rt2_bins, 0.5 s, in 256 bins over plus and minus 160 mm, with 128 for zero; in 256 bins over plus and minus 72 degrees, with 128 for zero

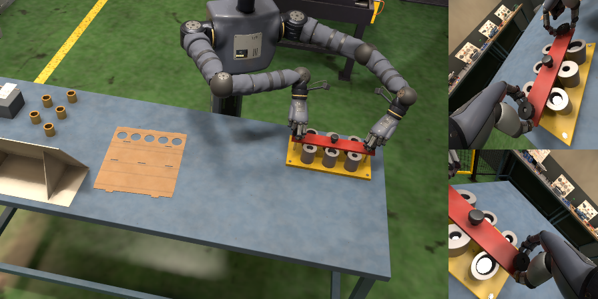R 509 107 119, 0 0 -100, 96 -28 0, 39, tips 12 18 124, 24 72 125, 5 72 125, -10 43 56, -22 42 51. L 637 366 120, 0 0 -100, -46 89 0, 39, tips 15 -20 125, 24 -73 126, 6 -73 126, -10 -43 55, -22 -42 51. Base. Camera 1677 -593 1371, -66 22 -72, 27 96 5

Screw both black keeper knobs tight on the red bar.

0 128 128 128 129 128 207 118 130 126 129 128 132 128 129 133 128 128 126 135 128 126 134 128 128 128 128 128 207 120 128 131 128 128 125 128 128 125 128 128 131 136 129 130 135 128 128 128
